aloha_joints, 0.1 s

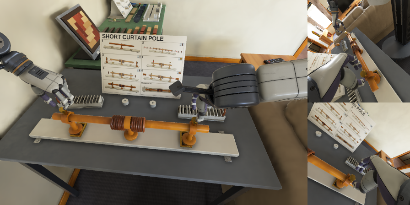R joints 117 39 -111 133 65 -76 98, 453 -103 186, 0 0 -100, 100 0 0, 35, tips 15 22 124, 24 71 125, 6 71 125, -10 40 66, -22 39 60. L joints 75 77 -68 96 123 -87 -73, 451 369 178, 1 0 -100, 5 100 0, 34, tips 15 -22 124, 24 -71 125, 6 -72 125, -10 -40 66, -21 -39 60. Torso joints 627. Base. Camera 130 8 559, 69 7 -72, 10 -100 0
[1.304, 1.347, -1.180, 1.680, 2.146, -1.516, -1.279, 0.35, 0.015, -0.022, 0.124, 0.024, -0.071, 0.125, 0.006, -0.072, 0.125, -0.010, -0.040, 0.066, -0.021, -0.039, 0.060, 2.035, 0.682, -1.934, 2.319, 1.134, -1.333, 1.719, 0.36, 0.015, 0.022, 0.124, 0.024, 0.071, 0.125, 0.006, 0.071, 0.125, -0.010, 0.040, 0.066, -0.022, 0.039, 0.060, 0.627, 0.000, 0.000, 0.000]

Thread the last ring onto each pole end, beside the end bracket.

[1.329, 1.345, -1.161, 1.660, 2.140, -1.518, -1.208, 0.35, 0.015, -0.023, 0.124, 0.024, -0.072, 0.125, 0.006, -0.072, 0.125, -0.010, -0.040, 0.066, -0.021, -0.039, 0.060, 2.048, 0.770, -1.930, 2.301, 1.155, -1.206, 1.469, 0.37, 0.015, 0.022, 0.124, 0.024, 0.072, 0.125, 0.006, 0.071, 0.125, -0.010, 0.040, 0.066, -0.021, 0.039, 0.059, 0.627, 0.000, 0.000, 0.000]
